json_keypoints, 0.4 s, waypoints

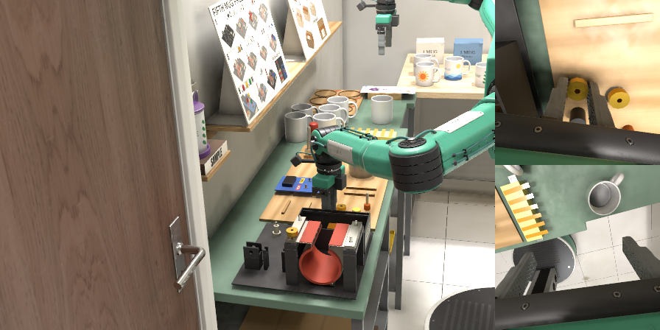R 517 -397 306, 0 0 -100, 0 -100 0, 110. L 511 356 32, 0 1 -100, -17 -99 -1, 25. Base. Camera 69 1851 849, 38 -84 -39, -92 -38 -7
{"right": {"points": [517.1, -397.2, 426.5, 516.8, -332.1, 306.5, 516.8, -462.1, 306.4]}, "left": {"points": [510.9, 355.6, 152.4, 507.4, 334.0, 32.3, 515.1, 378.5, 32.5]}, "base": [0.0, 0.0, 0.000]}

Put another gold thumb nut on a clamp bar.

{"right": {"points": [516.7, -397.2, 426.6, 516.6, -332.1, 306.6, 516.5, -462.1, 306.5]}, "left": {"points": [510.2, 356.1, 188.4, 508.7, 346.8, 68.3, 512.1, 366.5, 68.4]}, "base": [0.0, 0.1, 0.000]}
